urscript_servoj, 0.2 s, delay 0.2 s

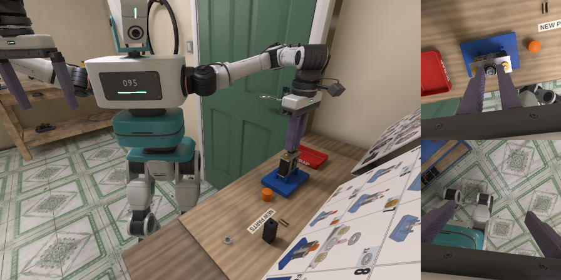R joints 132 44 -87 114 -48 105 -103, 304 -165 1158, 0 0 -100, 0 -100 0, 128. L joints 62 116 -55 114 105 -94 -137, 247 532 1000, 0 0 -100, 64 -76 0, 22. Torso joints 342. Camera 784 307 1309, -88 -6 -48, -5 100 -2
servoj([2.3034, 0.7665, -1.5194, 1.9931, -0.8354, 1.8309, -1.7964]) # right
rq_move(0) # right
servoj([1.0806, 2.0291, -0.9551, 1.9979, 1.8346, -1.6358, -2.3977]) # left
rq_move(211) # left
set_torso([0.342])

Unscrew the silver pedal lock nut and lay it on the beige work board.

servoj([1.0895, 2.0253, -0.9598, 1.9982, 1.8307, -1.6418, -2.5583]) # left
rq_move(255) # left
